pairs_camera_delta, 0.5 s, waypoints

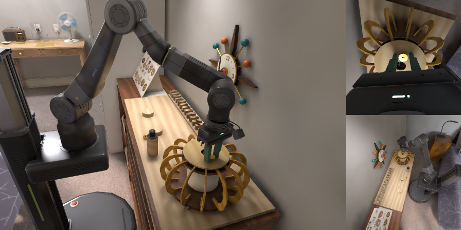R 130 139 725, -4 87 50, -81 26 -52, 32. Base. Camera 655, 4 -87 -49

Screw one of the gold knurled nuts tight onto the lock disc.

position x=+0 y=-1 z=+0 rotation rx=+0.7 ry=-18.1 rz=-10.8 | base forward=+0 left=+0 turn_left=+0.0
